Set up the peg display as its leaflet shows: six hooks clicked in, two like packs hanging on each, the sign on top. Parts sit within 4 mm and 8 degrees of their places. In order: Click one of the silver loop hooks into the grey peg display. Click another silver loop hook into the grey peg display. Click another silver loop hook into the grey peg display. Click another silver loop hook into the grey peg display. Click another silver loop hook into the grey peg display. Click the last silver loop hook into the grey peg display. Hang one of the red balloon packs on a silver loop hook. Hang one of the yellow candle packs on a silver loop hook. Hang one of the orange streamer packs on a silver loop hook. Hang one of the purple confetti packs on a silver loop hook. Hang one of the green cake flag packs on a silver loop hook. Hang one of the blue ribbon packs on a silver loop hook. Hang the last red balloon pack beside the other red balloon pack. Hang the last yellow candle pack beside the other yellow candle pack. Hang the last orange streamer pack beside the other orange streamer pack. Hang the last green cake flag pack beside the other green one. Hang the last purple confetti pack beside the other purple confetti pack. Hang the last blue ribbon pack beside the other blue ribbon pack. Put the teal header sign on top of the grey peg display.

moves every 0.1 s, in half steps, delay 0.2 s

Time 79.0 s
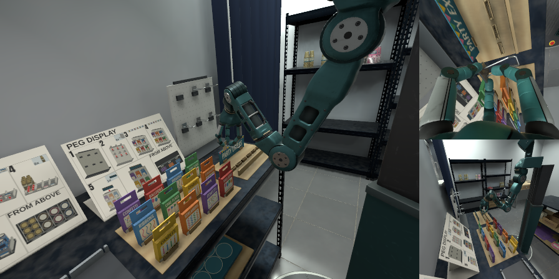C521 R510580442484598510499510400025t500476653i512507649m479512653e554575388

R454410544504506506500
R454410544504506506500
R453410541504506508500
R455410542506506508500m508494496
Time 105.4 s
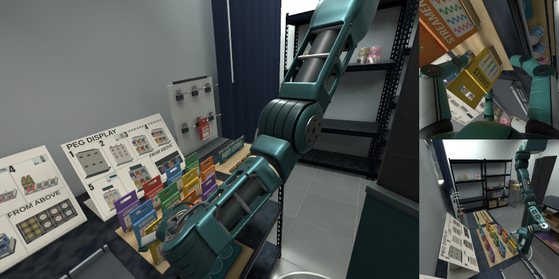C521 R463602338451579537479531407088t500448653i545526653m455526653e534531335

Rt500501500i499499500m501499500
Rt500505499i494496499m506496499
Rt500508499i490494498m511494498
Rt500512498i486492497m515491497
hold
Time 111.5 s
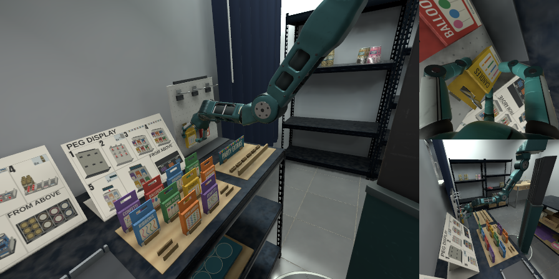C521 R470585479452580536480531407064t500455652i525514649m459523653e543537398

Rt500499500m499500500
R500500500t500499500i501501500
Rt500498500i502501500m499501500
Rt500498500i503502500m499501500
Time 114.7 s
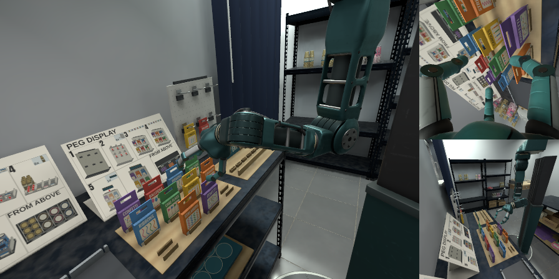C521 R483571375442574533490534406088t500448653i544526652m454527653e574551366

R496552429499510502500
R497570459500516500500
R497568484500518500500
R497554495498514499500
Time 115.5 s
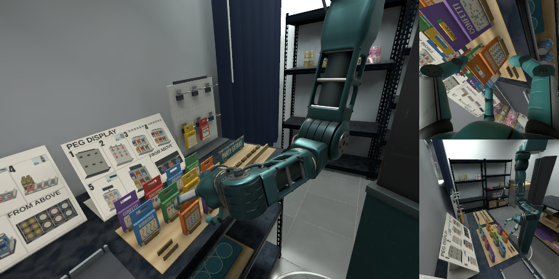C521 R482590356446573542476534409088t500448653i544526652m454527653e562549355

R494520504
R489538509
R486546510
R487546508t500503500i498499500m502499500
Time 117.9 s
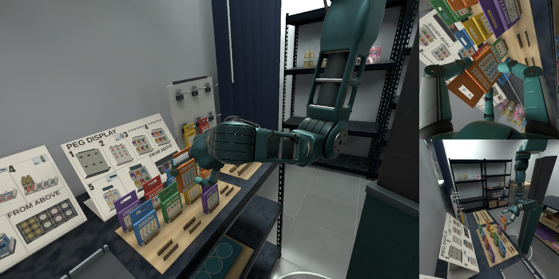C521 R481567367446573542477534409064t500455652i524514649m459524652e563549358

R522472606
R521478608
R522480606
R521478608
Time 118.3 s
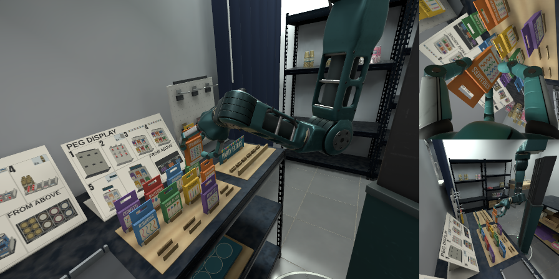C521 R486560390446573541477534409064t500455652i524514649m459524652e570550365

R521478608
R521478608
R521478608
R521478608
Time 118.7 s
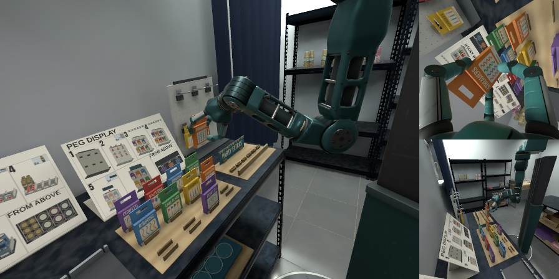C521 R490555412446573542477534409064t500455652i524514649m459524652e575551368

R521478608
R521478610
R521480610
R521478610
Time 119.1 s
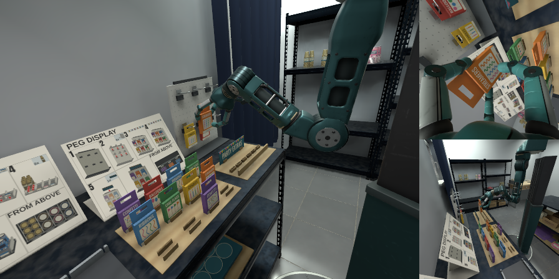C521 R495550435446573542477534409064t500455652i524514649m459524652e572551370

R519478607
R519478607
R521478610
R517478609
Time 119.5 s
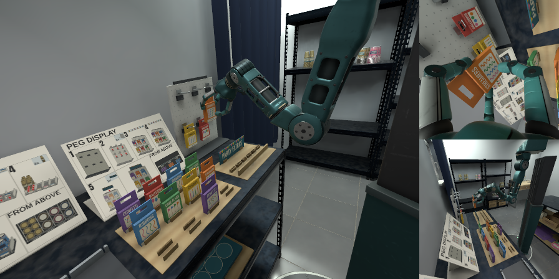C521 R500545461446573542477535409064t500455652i524514649m459524652e564548382

R513480607
R500484597
R487486584500502500500
R474492559
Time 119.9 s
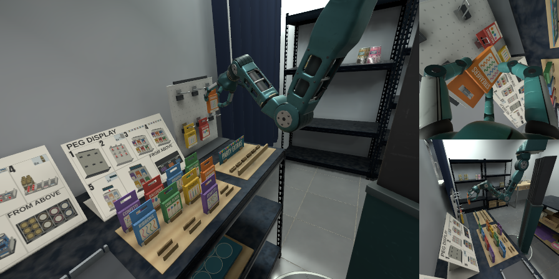C521 R503542481446573542476535409064t500455652i524514649m459524652e560545394

R467496536
R476500515
hold
hold
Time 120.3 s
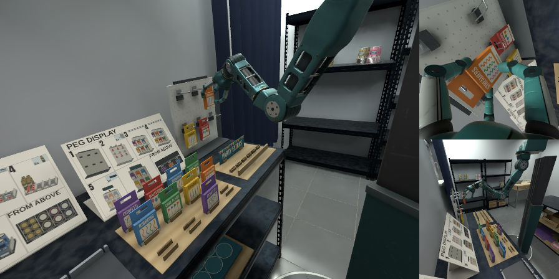C521 R498540492446573542476534409064t500455652i524514649m459524652e555539404

hold
R491502508500498500500
R482504515
R479506518500498500500
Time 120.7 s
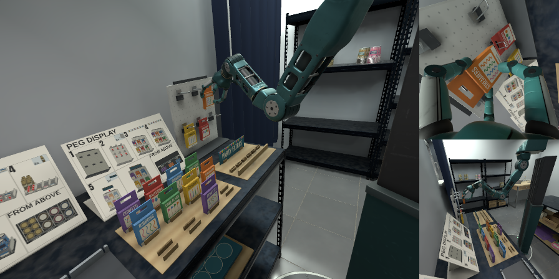C521 R498540492446573542476535409064t500455652i524514649m459524652e555539405

R482506515
R483508513
R483506513
R480504517
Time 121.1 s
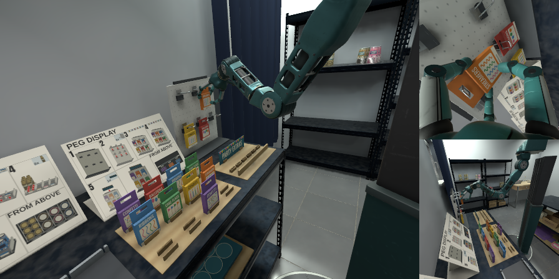C521 R493542496446573541477534409064t500455652i524514649m459524652e553537407

R477502520
R477502518
R481502513
R489502507
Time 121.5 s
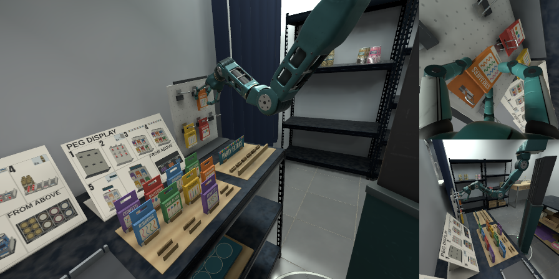C521 R489542500446573541477535409064t500455652i524514649m459524652e550534410

hold
hold
hold
R500502500t500510498m513493498
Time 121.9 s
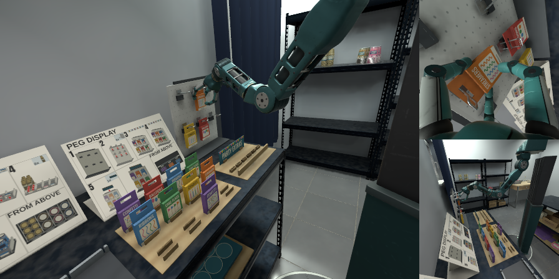C521 R487543501446573541477535409064t500455652i524514649m459524652e549533411

Rt500503500m504498500
Rt500499500m499500500
Rt500499500i501501500
Rt500498500i502501500m499501500
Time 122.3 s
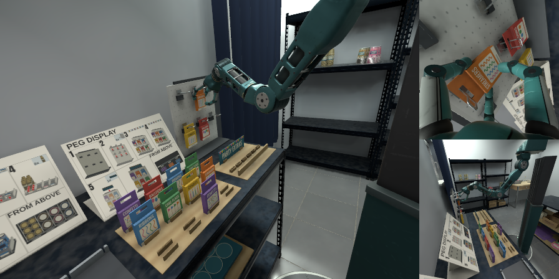C521 R487543501446573541477535409065t500454653i524514649m458524653e549533411

Rt500498500i503502500m499501500
Rt500495500i508504501m496502500
Rt500493500i516509503m494504500
Rt500495500i517510503m496503500
Rt500499500m499501500
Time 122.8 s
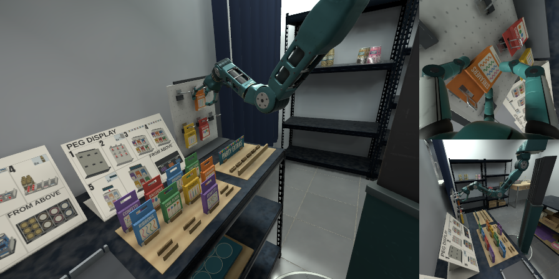C521 R487543501446573541477535409072t500450653i527516649m456526653e549533411

R513496492t500502500m502499500
R528492480i503502501m503498500
R547488465
R562486451i501501500
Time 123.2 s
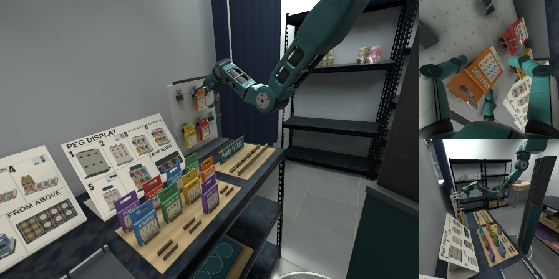C521 R489543500446573541477535409089t500447653i544525652m453527653e550535409

R560496431
R546510412
R526524401
R512534399
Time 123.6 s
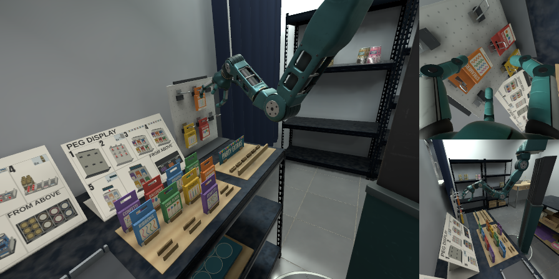C521 R499541490446573542477535409088t500448653i545526653m454526653e556540403

R502540399
R497542400
R495544399
R495542399
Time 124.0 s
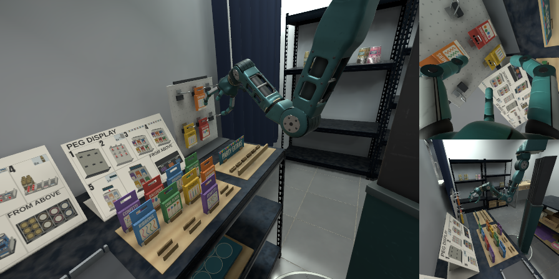C521 R503547469446573542477535409089t500448653i545526652m454526653e564548386

R495542399
R493542399
R493544401
R495542401
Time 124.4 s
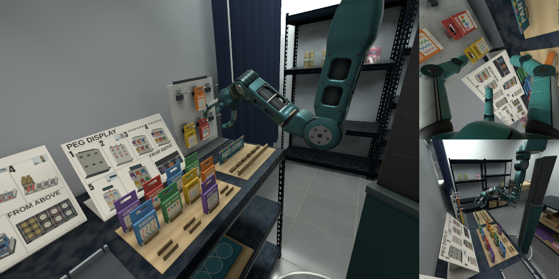C521 R502557445446573542477535409089t500448653i545526652m454526653e577551368

R495544401
R495544401498500499500
R495542401
R495544399
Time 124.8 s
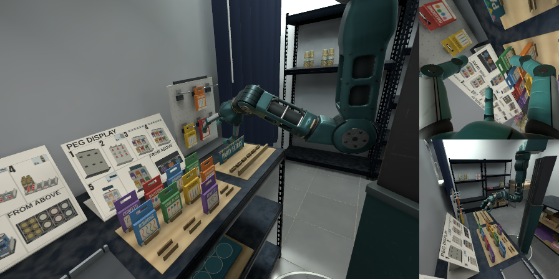C521 R500566424446573542477535409089t500448653i545526652m454526653e588550365

R493544399
R493544399
R493544399
R493546401
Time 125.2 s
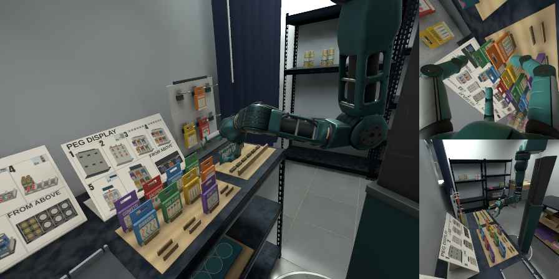C521 R500573406446572543476535410089t500448653i545526652m454526653e592550368

R493546407
R495544414
R496540436
R497538463
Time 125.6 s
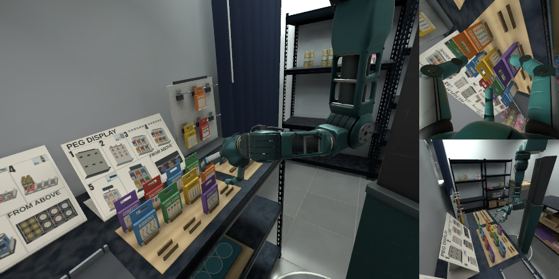C521 R498583385445572543476536410089t500448653i545526652m454526653e586551371

R499526485
hold
hold
R500500500498500499500
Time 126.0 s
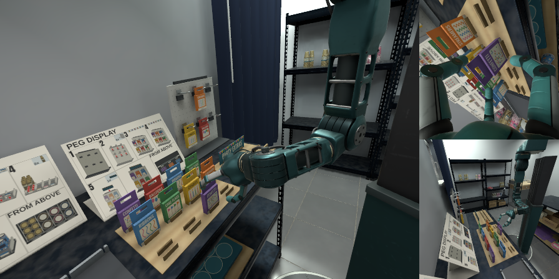C521 R498590376446572542476535409089t500448653i545526652m454526653e582551369

R498502499
R493516502
R487532506
R484542510500502500500
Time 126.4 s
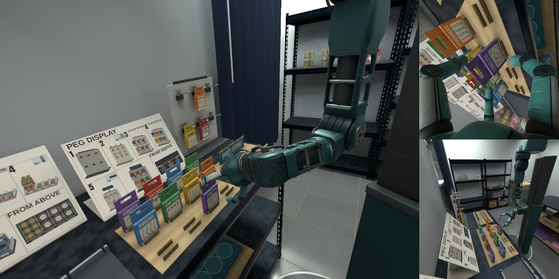C521 R498590376446573542477534409089t500448653i545526652m454526653e582551369

R484544510t500502500i499499500m501499500
R487540506t500507500i494496500m506496500
R492532504t500507500
R497520503t500504499m505497499
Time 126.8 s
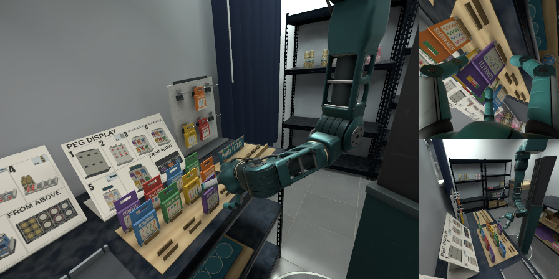C521 R495598377446573542476534409088t500448653i545526652m455526653e579551368

R499508502498500499500t500507498i491495498m510494498
Rt500511498i487493497m515491497
hold
Rt500514498i491495498m516491497
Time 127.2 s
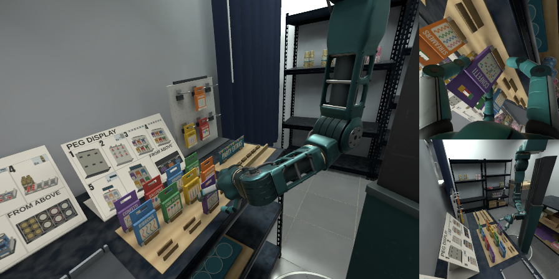C521 R494602378446573542476534409077t500453652i538522652m459524652e578551367

hold
Ri497498500
R502486501
R501466503502500501500
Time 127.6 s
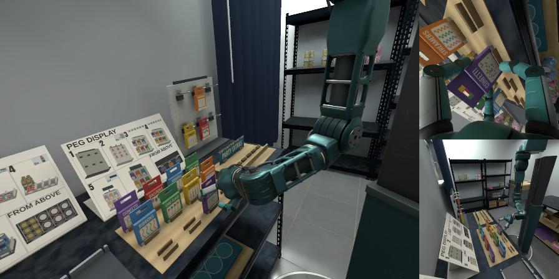C521 R494602378446573542476534409065t500454652i525515649m460523652e578551367

R499440502
R499422502
R499412523
R496412549
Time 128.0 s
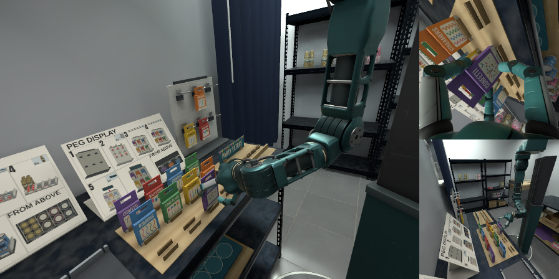C521 R494596378446573542476534409064t500454652i525514649m459523652e579551368

R494422576
R494436589
R493444597502500501500
R493450599
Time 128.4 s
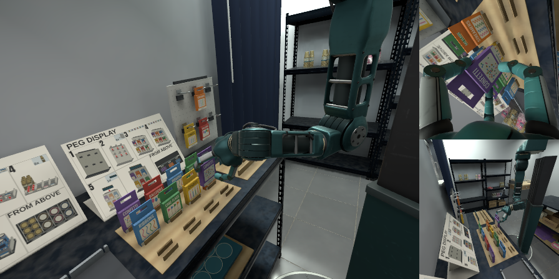C521 R493578387446573542476534409064t500454652i525514649m459523652e582551369

R492452601
R492452601
R492452601
R492452602
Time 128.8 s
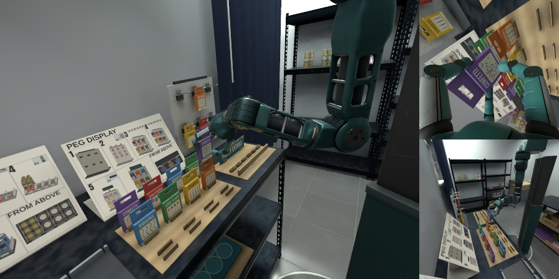C521 R492566411446574542476534409064t500454652i525514649m459523652e580551367

R492452602
R490452602
R490452600
R490452600
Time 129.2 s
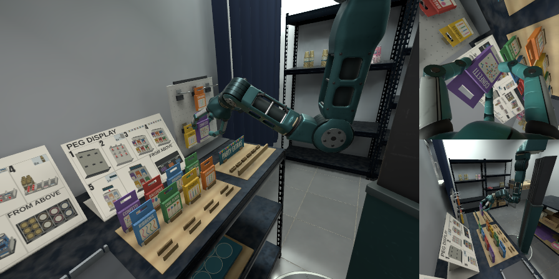C521 R491557430446573542476534409064t500454652i525514649m459523652e573551370

R490452602
R486456599
R481462591
R471470581
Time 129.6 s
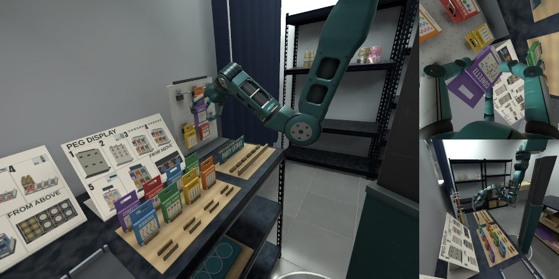C521 R488546453446573542476534409064t500454652i525514649m459523652e557547384

R466482558
R464492539
R475498517
hold
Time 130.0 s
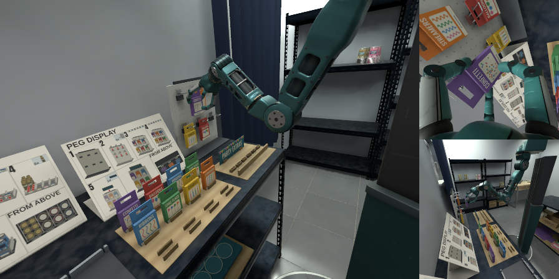C521 R483540468446573542476534409064t500454652i525514649m459523652e550542392

R500500500
hold
hold
R494502506500498500500
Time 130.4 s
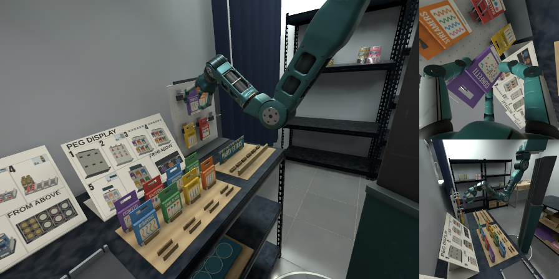C521 R480540470446573542476535409064t500454652i525514649m459523652e548541394

R487502515
R484504518499498502500
R482506517
R482508515
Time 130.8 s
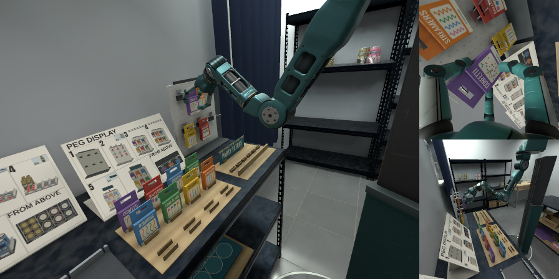C521 R479541472446573542477535409064t500454652i525514649m459523652e547540395

R483508513
R480506515
R475502517
R475500519
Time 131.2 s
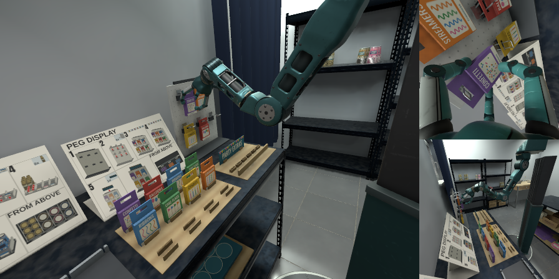C521 R474542475445573541477534409064t500454652i525514649m459523652e545538397

R480502517
R489502509
hold
hold
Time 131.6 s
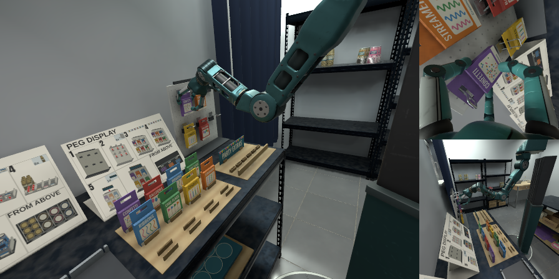C521 R470543479445573541477534409064t500454652i525514649m459523652e542536400

hold
hold
R500502500t500508499m510495499
Rt500501500m502499500
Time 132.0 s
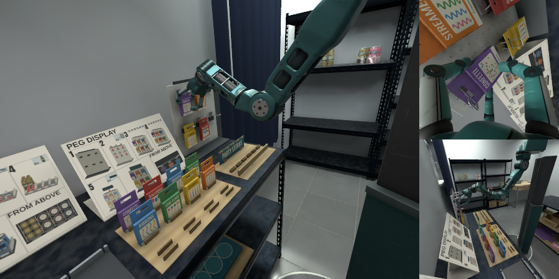C521 R470543479445573541477534409064t500454652i525514649m459523652e542536400

R500502500t500499500i501500500m499500500
Rt500499500i502501500m499501500
Rt500498500i503502500m499501500
Rt500498500i503502500m499501500
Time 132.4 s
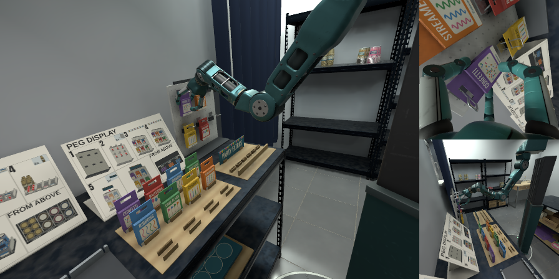C521 R470543479445573541477534409067t500452652i525514649m458525653e542536400

Rt500493500i511506502m494503500
Ri516509502
Rt500496500i515509502m497502500
R503500499t500501500m501500500
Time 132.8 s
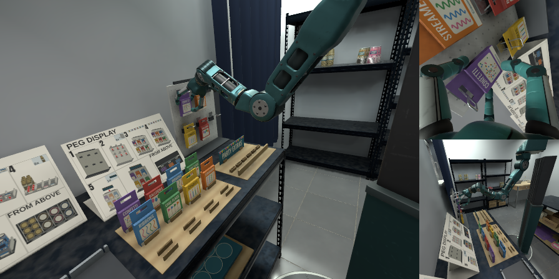C521 R470543479445573541477534409079t500448652i532518651m454527653e542536400

R513496492i505503501m503499500
R528492480501498498500t500502500
R546486463
R561484449
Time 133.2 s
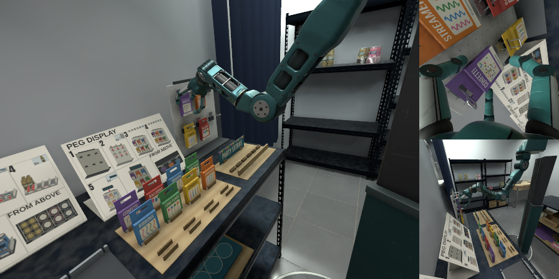C521 R471543478445573541477534409089t500447652i544526652m454527653e543536399

R555492428
R539502408498500499500
R514512395497500497500
R495518393
